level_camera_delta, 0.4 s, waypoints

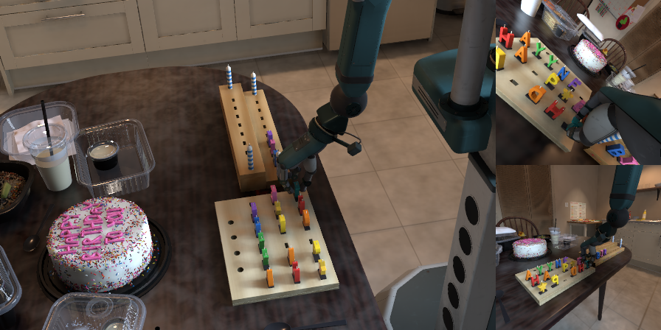R 53 969 1097, 0 100 1, -99 0 -15, 3, tips 15 34 124, 16 60 125, 7 43 75. Base. Camera 1016, -4 63 77, 100 6 0

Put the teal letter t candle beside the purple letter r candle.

R501493500500500500497t500502500i500497500m500500499 B500500500
